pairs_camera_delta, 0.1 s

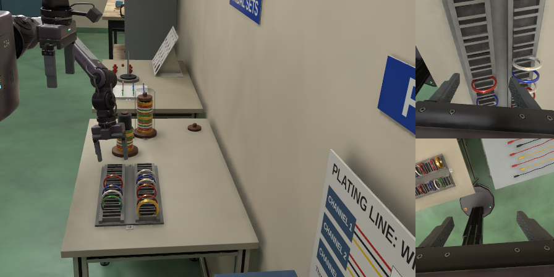R -340 -147 1103, -5 92 39, -6 38 -92, 110. L -344 68 1721, 10 96 25, 99 -8 -11, 86. Base. Camera 858, 5 -92 -39

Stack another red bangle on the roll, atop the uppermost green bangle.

R: position x=+0 y=+0 z=+0 rotation rx=+0.1 ry=+0.0 rz=+0.0 | L: position x=+5 y=+22 z=-20 rotation rx=-6.5 ry=-5.9 rz=+1.6 | base forward=+0 left=+0 turn_left=+0.0
